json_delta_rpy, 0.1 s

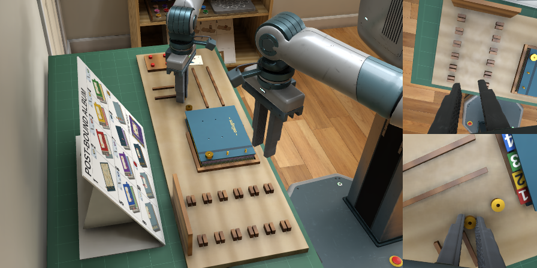R 620 -211 33, -1 0 -100, 59 81 0, 19. L 584 272 245, 0 0 -100, 25 -97 0, 29. Base. Camera 959 926 924, -25 -71 -66, -95 31 3

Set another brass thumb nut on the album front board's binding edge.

{"right": {"position": {"x": -0.3, "y": 0.1, "z": 10.9}, "rotation": {"roll": 0.3, "pitch": -0.3, "yaw": 1.0}, "grip": 0.00}}
